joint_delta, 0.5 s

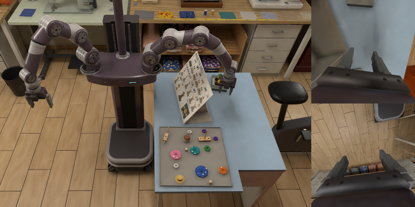R joints 43 14 23 104 0 38 -43, 322 -431 248, 0 0 -100, 0 100 0, 94. L joints 79 41 22 75 -9 39 -91, 129 663 161, -9 7 -99, 31 95 4, 54. Torso joints 802. Base. Camera 1305 183 1374, -66 2 -75, 1 100 1

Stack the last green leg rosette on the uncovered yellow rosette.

R500500500500501500499500 L369483468474533549571503 B500500500
